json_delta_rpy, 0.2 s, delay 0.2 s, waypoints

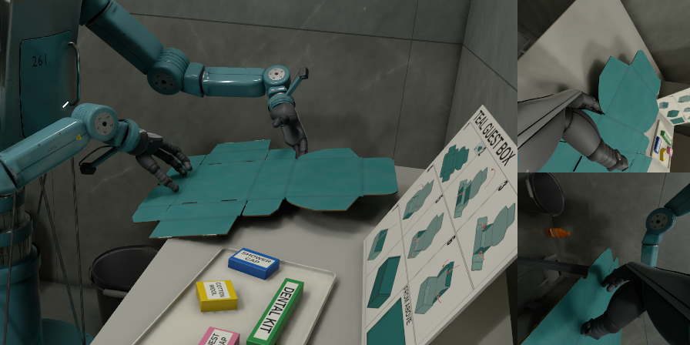R 410 23 13, 74 9 -67, -7 100 6, 72, tips 17 3 125, 21 90 125, 4 90 125. L 619 150 74, -7 -100 -6, -55 -2 84, 86, tips 15 4 125, 21 -98 125, 4 -97 126. Camera 746 -1101 456, -14 93 -34, 98 17 7

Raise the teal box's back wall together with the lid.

{"right": {"position": {"x": 16.6, "y": 0.5, "z": 16.7}, "rotation": {"roll": 0.0, "pitch": 0.0, "yaw": -0.1}, "thumb": {"thumb_x": -1.1, "thumb_y": -0.1, "thumb_z": -1.0}, "index": {"index_x": -0.1, "index_y": -0.6, "index_z": 0.0}, "middle": {"middle_x": 0.0, "middle_y": -0.1, "middle_z": 0.0}}, "left": {"position": {"x": 0.5, "y": -3.2, "z": 0.6}, "rotation": {"roll": 0.0, "pitch": -0.1, "yaw": 0.0}, "thumb": {"thumb_x": 0.1, "thumb_y": -0.4, "thumb_z": 0.0}, "index": {"index_x": 0.0, "index_y": 1.1, "index_z": 0.1}, "middle": {"middle_x": 0.0, "middle_y": -0.2, "middle_z": 0.0}}}
